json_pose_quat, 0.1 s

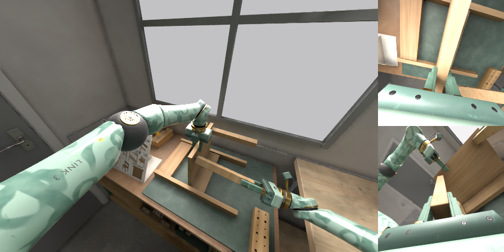R 416 -203 247, 40 91 6, 77 -31 -56, 32. L 561 -11 275, 0 0 -100, -41 -91 0, 20. Base. Head 3 36. Camera 121 5 734, 80 5 -59, 6 -100 0
{"right": {"position": [0.416, -0.203, 0.247], "rotation": [0.557, -0.660, -0.191, -0.467], "gripper": 0.032}, "left": {"position": [0.561, -0.011, 0.275], "rotation": [0.002, -0.978, 0.209, 0.003], "gripper": 0.020}, "base": [0.000, 0.000, 0.000], "head": [0.059, 0.635]}

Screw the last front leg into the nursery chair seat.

{"right": {"position": [0.416, -0.203, 0.248], "rotation": [0.556, -0.662, -0.190, -0.465], "gripper": 0.000}, "left": {"position": [0.561, -0.012, 0.275], "rotation": [0.000, -0.978, 0.211, 0.003], "gripper": 0.000}}
